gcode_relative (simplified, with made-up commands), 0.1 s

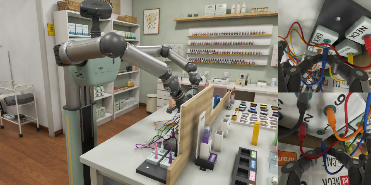R 657 84 961, 40 44 -81, -68 73 6, 5, tips 0 -13 145, 23 78 145, 0 9 146, -23 77 146. L 600 253 937, 13 -58 -80, 94 33 -9, 5, tips 0 12 144, 23 -78 145, 0 -10 146, -23 -78 145. Base. Camera 915 -890 1323, -51 83 -23, 85 53 1

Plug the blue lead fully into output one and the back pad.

T1 G91 G1 X0.9 Y-1.2 Z-3.8 A0.1 B-0.7 C-0.5 S0.0
T2 G91 G1 X1.1 Y-2.7 Z-4.1 A0.0 B0.0 C0.0 S0.0
